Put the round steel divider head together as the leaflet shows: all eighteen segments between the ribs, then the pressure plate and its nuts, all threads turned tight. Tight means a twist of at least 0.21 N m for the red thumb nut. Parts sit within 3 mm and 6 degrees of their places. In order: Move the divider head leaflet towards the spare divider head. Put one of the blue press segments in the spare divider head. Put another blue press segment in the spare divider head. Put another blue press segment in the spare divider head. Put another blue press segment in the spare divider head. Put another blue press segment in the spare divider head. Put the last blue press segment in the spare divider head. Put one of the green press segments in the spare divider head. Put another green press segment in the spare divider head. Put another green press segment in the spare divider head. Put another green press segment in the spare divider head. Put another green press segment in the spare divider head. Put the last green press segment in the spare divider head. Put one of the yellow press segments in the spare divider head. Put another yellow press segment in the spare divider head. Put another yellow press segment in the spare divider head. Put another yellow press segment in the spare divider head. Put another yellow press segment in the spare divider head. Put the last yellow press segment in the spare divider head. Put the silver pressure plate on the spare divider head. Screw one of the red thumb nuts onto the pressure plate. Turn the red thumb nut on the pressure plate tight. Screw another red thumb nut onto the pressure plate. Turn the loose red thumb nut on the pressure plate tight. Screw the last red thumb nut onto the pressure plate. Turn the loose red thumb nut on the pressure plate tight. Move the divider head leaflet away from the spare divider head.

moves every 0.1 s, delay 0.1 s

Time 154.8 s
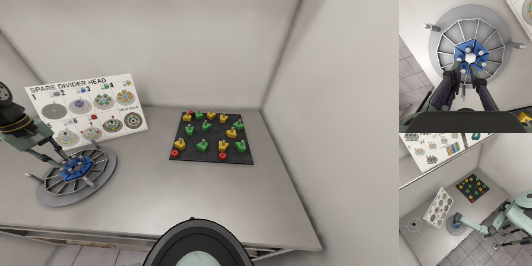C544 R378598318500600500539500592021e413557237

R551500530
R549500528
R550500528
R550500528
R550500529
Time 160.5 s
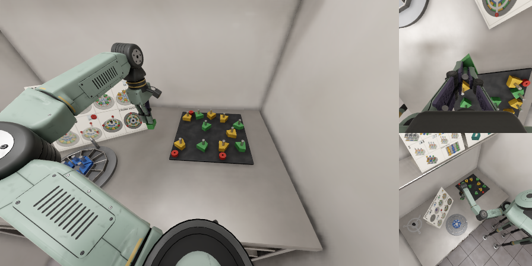C544 R441590364501600500519500598010e425546278

R446500480500490501500
R446500481500491501500
R446500481500490500500
R446500480499490500500
R445500480499490501500
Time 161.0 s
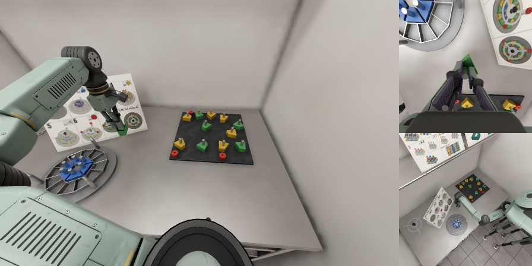C544 R412590354501600500500500600010e419548266

R445500481500491501500
R445500481500491501500
R446501481500492501500
R446504481500493501500
R447510481500493501500
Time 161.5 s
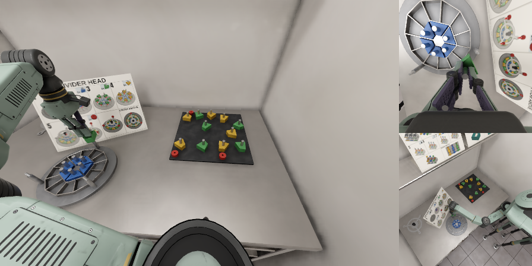C544 R383591343501600500484500599010e417550262

R450516482500494501500
R462524487500496501500
R476529493
R488526497
R496519499
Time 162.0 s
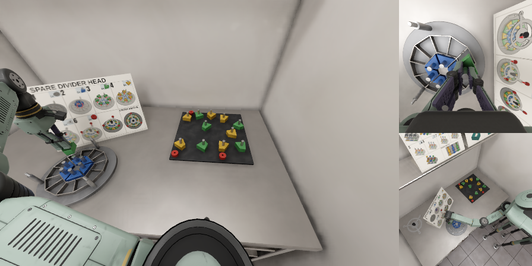C544 R363602336500600500477500597010e416557264

R501509501
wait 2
R500500500
hold
R500502500500499500500
R501505500500498500500
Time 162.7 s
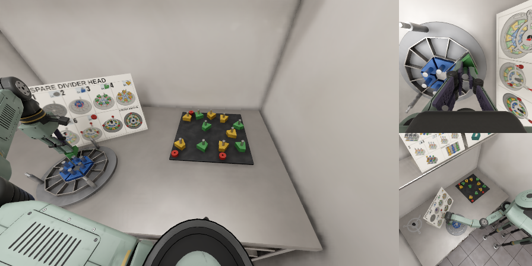C544 R363606336500600500477500597010e415559263

R501506500500498500500
R500506501
R500505500500499500500
R500505500
R500505500
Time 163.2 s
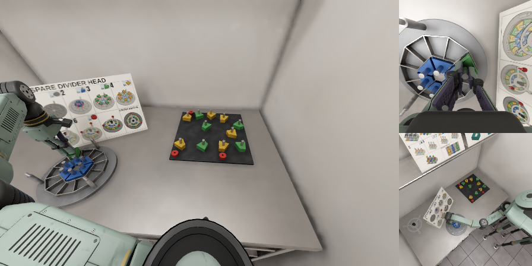C544 R363609336500600500474500597010e414560262

R500505500
R500505500
R500506500
R500505500
R500504500
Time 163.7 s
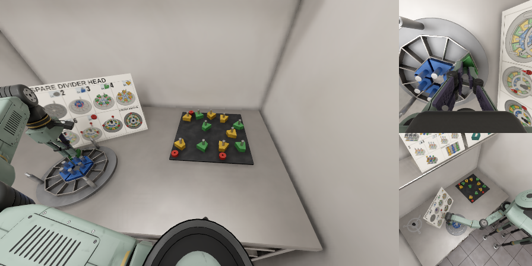C544 R363612336500600500474500597010e414562262

R500503500
R500503500500500500510
hold
hold
hold
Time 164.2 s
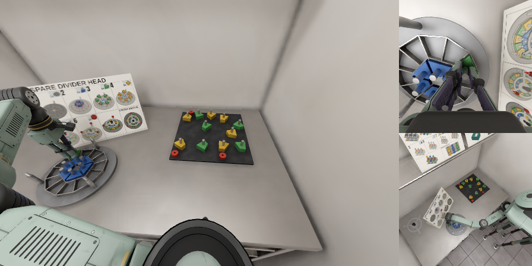C544 R363613336500600500474500597020e414562262

hold
hold
R500491500
R502481501
R511471504
R523469508
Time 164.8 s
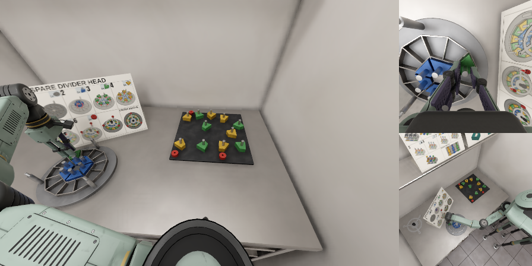C544 R363609336500600500474500597021e414561262

R537476514
R547486517
R552493519
R553495519
R553497519500500499500e504491504
